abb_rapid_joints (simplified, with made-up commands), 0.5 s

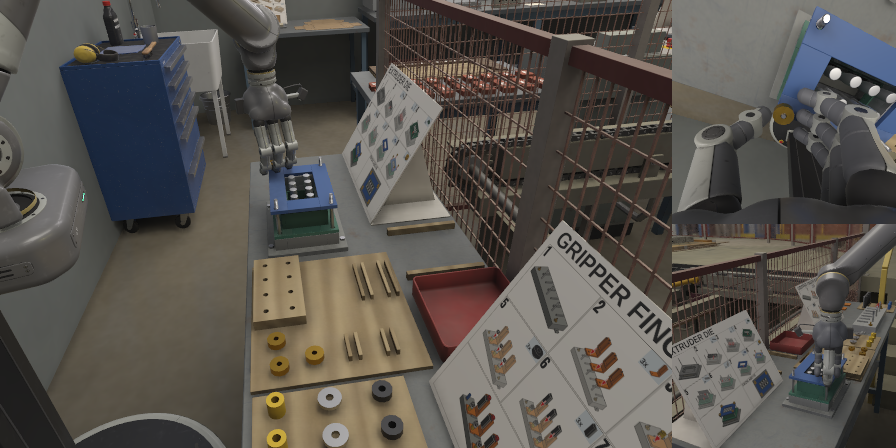R joints -42 31 -18 104 -2 54 88, 543 245 996, 1 0 -100, 9 -100 0, 34, tips 0 -30 176, 30 26 178, 0 28 179, -30 26 178. Torso joints 816. Base. Camera 340 -745 1427, 29 80 -53, 93 -36 -4
MoveAbsJ [-41.6,31.4,-18.3,103.6,-1.9,54.5,87.6], v10, fine, tool0;
g_MoveTo 34.0;
Set_thumb [0.0,-29.6,176.1];
Set_index [30.3,25.8,177.7];
Set_middle [0.0,27.7,178.6];
Set_ring [-30.3,25.9,177.6];
Set_torso [816.1];
Set_base [0.0,0.0,0.0];

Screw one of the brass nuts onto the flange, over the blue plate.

MoveAbsJ [-29.1,30.4,-3.0,103.4,-11.8,53.7,32.6], v150, fine, tool0;
g_MoveTo 33.6;
Set_thumb [0.0,-29.3,176.3];
Set_index [30.3,27.3,177.7];
Set_ring [-30.3,26.6,177.7];
Set_base [0.1,0.0,0.0];
